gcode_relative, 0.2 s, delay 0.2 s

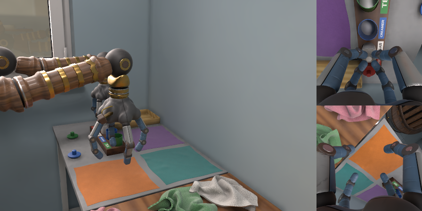R 602 -79 939, 0 0 -100, -14 99 0, 110, tips 0 -65 179, 65 0 178, 0 65 178, -64 0 179. L 627 381 878, 0 0 -100, -60 -80 0, 23, tips 0 22 176, 20 0 175, 0 -20 175, -21 0 175. Base. Camera 447 -871 1341, 32 90 -30, 95 -33 3

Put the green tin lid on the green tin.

T1 G91 G1 X0.0 Y0.0 Z0.0 A0.0 B0.0 C0.0 S110.0
T2 G91 G1 X0.2 Y0.0 Z8.1 A0.0 B0.0 C0.0 S34.5
T2 M100 (index) 1.0 0.0 0.6
T2 M100 (middle) 0.0 -1.3 0.4
T2 M100 (ring) -1.3 0.0 0.2
